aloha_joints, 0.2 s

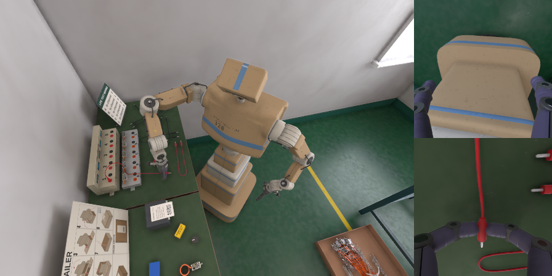R joints 102 24 -116 90 -67 10 -60, 427 -222 823, -1 2 -100, -82 -58 -1, 7, tips 0 -13 129, 0 11 129. L joints -32 28 -8 84 -44 -37 -122, 26 315 501, -13 -23 -96, 99 7 -15, 126, tips 0 75 146, 0 -74 147. Torso joints 447. Base. Camera 740 268 1890, -51 -33 -80, -57 82 2
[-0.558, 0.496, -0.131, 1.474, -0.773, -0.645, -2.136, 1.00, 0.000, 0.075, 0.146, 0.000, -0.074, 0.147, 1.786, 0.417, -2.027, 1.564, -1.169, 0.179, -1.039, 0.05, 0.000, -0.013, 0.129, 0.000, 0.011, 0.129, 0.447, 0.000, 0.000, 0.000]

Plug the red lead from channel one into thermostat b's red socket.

[-0.558, 0.496, -0.131, 1.473, -0.773, -0.646, -2.136, 1.00, 0.000, 0.075, 0.146, 0.000, -0.074, 0.147, 1.800, 0.416, -2.025, 1.576, -1.179, 0.173, -1.031, 0.00, 0.000, -0.009, 0.127, 0.000, 0.004, 0.126, 0.447, 0.000, 0.000, 0.000]
